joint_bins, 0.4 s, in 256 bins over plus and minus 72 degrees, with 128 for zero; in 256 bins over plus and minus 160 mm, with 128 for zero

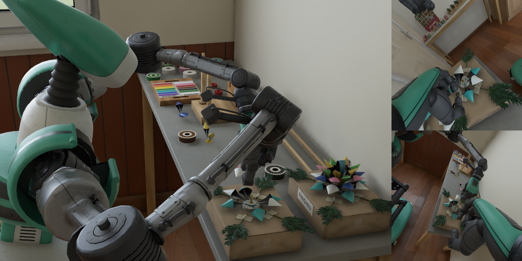R joints 144 79 -106 112 135 -80 -37, 415 -229 254, -8 8 -99, 25 97 6, 13, tips 17 27 106, 17 66 108, 6 44 74, -10 40 66, -22 39 59. L joints 118 38 -101 95 127 -58 -48, 511 15 126, 0 -3 -100, 7 100 -3, 8, tips 18 -30 107, 18 -62 108, 7 -44 67, -10 -41 60, -22 -40 54. Torso joints 153. Base. Camera 99 -1099 774, 22 88 -42, 97 -24 0

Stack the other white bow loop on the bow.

128 128 128 128 128 128 128 34 128 128 128 128 128 128 128 128 128 128 128 128 128 128 128 126 113 129 121 128 130 129 10 128 128 128 128 128 128 128 128 128 128 128 128 128 128 128 128 128 128 128
